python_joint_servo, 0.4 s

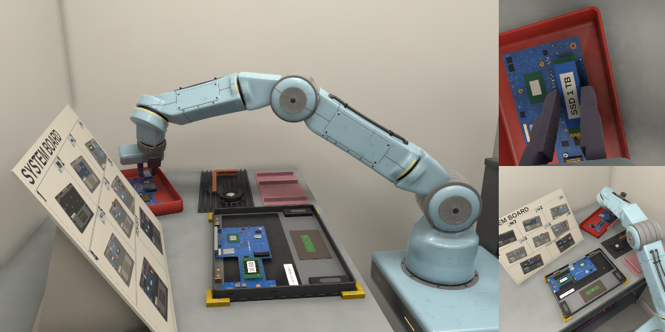R joints 13 51 -2 54 -50 73 -128, 730 -252 903, 14 -51 -85, -97 -26 0, 21. Torso joints 372. Camera 575 886 1257, -8 -95 -29, -100 9 -2
arm.servo_j([0.218, 0.884, -0.039, 0.944, -0.870, 1.276, -2.230])
arm.gripper.move(0.021)
torso.move(0.372)

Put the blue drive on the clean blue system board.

arm.servo_j([0.218, 0.877, -0.041, 0.921, -0.873, 1.309, -2.260])
arm.gripper.move(0.011)
